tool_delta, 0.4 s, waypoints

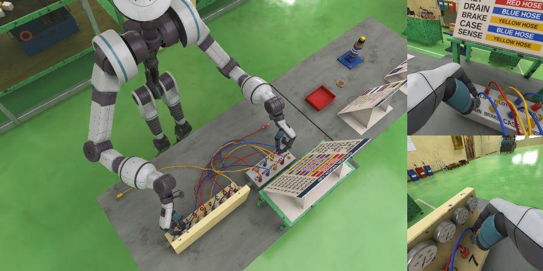R -114 1493 298, 54 79 -28, -55 8 -83, 0, tips 24 45 152, 26 69 153, 9 55 82. L 422 1492 730, -25 79 -57, -94 -4 35, 0, tips 23 -46 152, 25 -70 153, 9 -55 82. Base. Camera 1580, 0 88 48, 100 0 0

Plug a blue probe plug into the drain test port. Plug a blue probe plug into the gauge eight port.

R494498477500499500516t498488502i497513502m500499510 L497500475500499500515t499513502i498487501m500500508 B500500500
